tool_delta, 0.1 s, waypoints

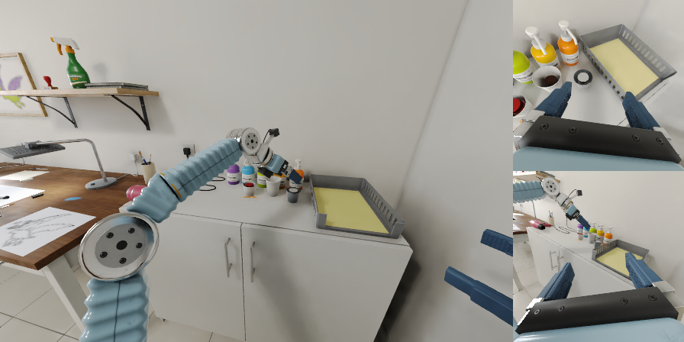R 340 223 196, -39 7 92, 86 -34 39, 94. L 105 232 557, 63 62 46, 59 0 -81, 94. Camera 397, 0 36 93, 100 0 0

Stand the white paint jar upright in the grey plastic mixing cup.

done
